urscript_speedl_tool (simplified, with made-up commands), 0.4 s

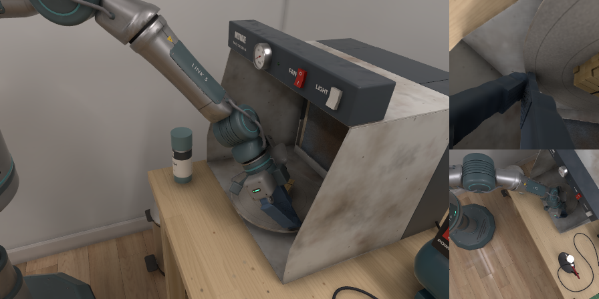R 170 509 495, 53 78 -32, 40 10 91, 0. Camera 554, 2 54 84, 100 -4 0

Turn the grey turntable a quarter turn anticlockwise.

speedl(in_tool([-0.029, 0.024, 0.019, 0.00, 0.00, 0.00]), a=5)
rq_move(255)
